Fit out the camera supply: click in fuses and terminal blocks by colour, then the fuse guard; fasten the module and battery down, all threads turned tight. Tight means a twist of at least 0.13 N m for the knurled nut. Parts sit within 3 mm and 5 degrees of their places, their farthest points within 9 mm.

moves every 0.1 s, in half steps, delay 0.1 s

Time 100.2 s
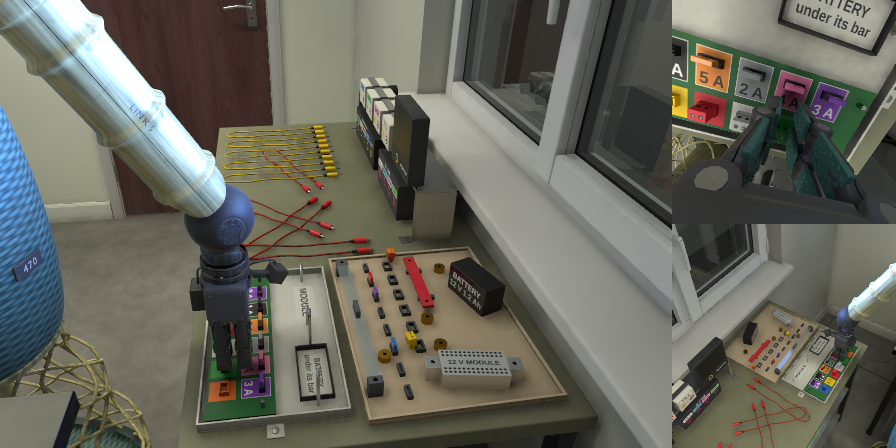C531 R462644397497600500513500401017e406485366

hold
R500518500
R500506500
R500498500
R500496500
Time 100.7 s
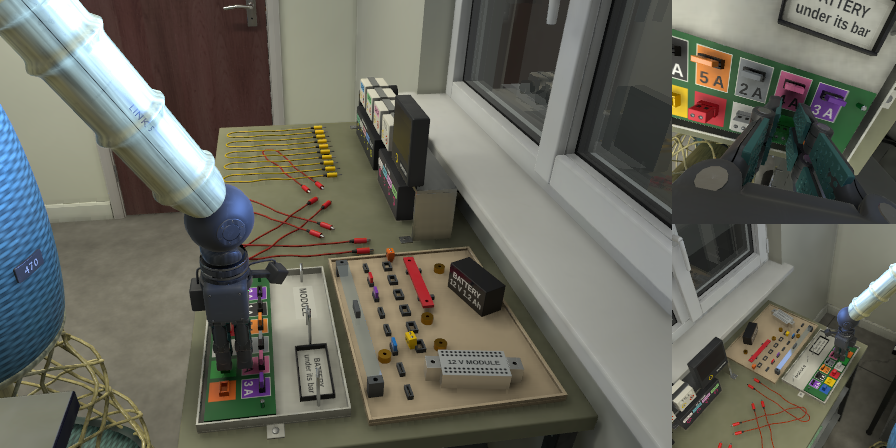C531 R462644397498600500513500401017e406485366

R500494500
hold
hold
R500494500500498498511
hold
R498496500500500500500
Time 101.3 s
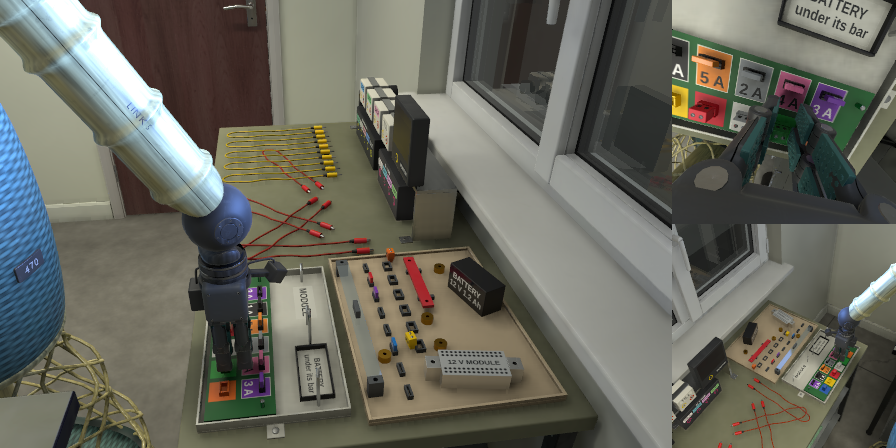C531 R462643396499600500513500401028e405484367

hold
R500492500
R500472500
R507450507500492500500
R522436519500480500500
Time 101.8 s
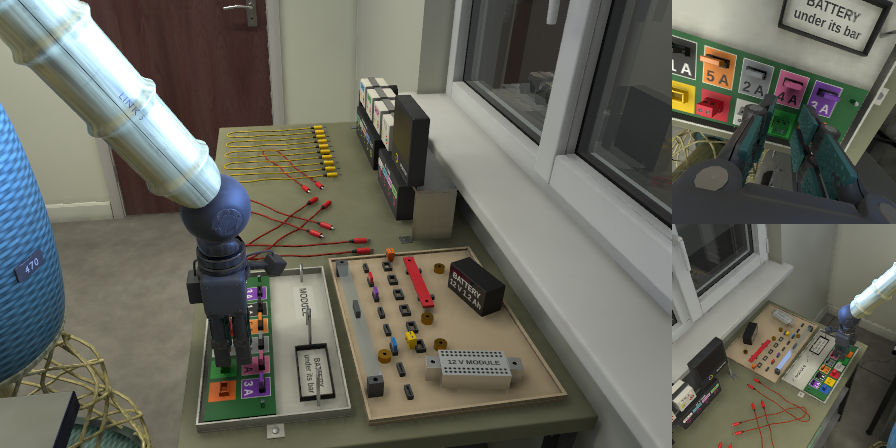C531 R462639397499600500513500401028e402483366

R543442535500466500500
R564464550500450500500
R575488558500438502500
R580500561500434502500
R580502563500434500500e576556482
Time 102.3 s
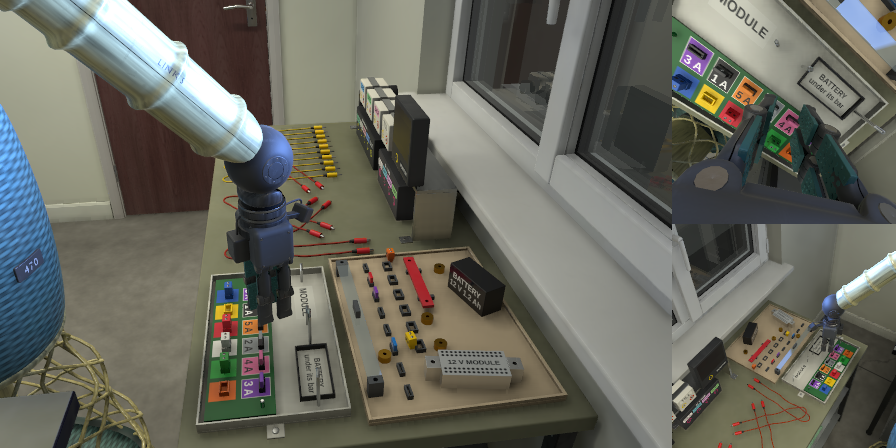C531 R478629408498600500553501415028e406486359

R578500563502434498500
R580500563502436498503
R580500561502436500500
R578502563502434500500
R578502561502434498500
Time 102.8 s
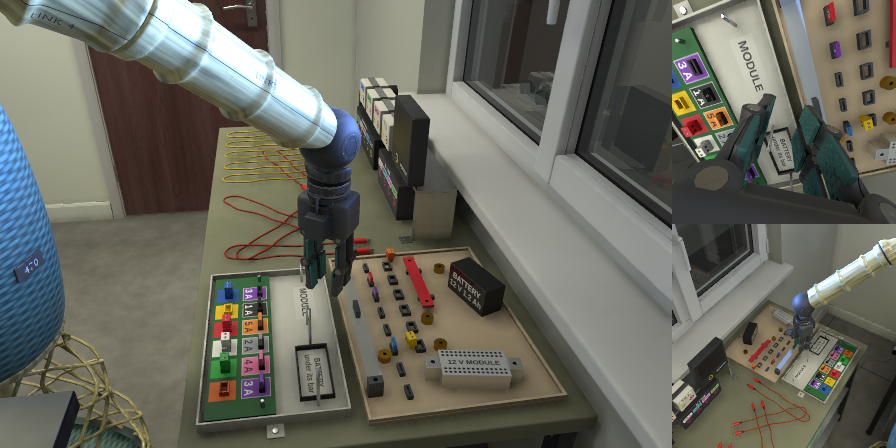C531 R499628425498600500592502462031e426502357

R578508559502436498500
R573518558500440498500
R557532545500454498500e554564519
R531540525502474498500e536546510
R510532508e517524505
